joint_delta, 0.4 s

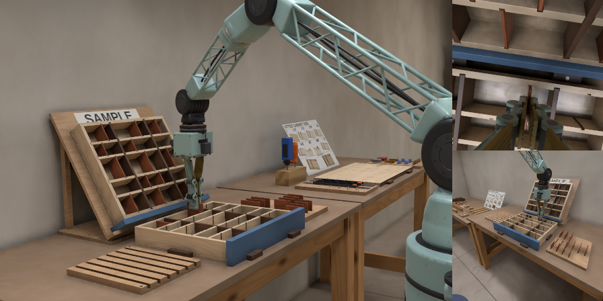R joints 16 53 76 0 51 -18, 931 -263 89, 0 0 -100, 3 -100 0, 3. Torso joints 149. Camera -177 1108 477, 58 -81 -12, -82 -58 -2

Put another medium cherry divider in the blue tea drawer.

R500515507500475500497
